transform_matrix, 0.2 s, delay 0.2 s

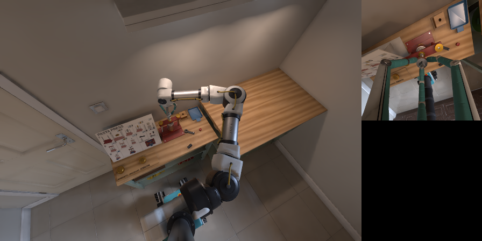R 579 -204 304, 0 0 -100, -83 -56 1, 27, tips 0 -20 199, 18 10 199, -16 9 198. Camera 39 -38 1212, 44 -21 -87, -44 -90 0
matrix: 0.563 -0.826 -0.004 0.579 -0.826 -0.563 -0.003 -0.204 0.000 0.006 -1.000 0.304; gripper: 0.027; thumb: 0.000 -0.020 0.199; index: 0.018 0.010 0.199; middle: -0.016 0.009 0.198

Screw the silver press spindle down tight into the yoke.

matrix: -0.454 -0.891 -0.005 0.578 -0.891 0.454 0.003 -0.203 -0.001 0.006 -1.000 0.304; gripper: 0.012; thumb: 0.000 -0.010 0.196; index: 0.004 0.001 0.193; middle: -0.004 0.003 0.194
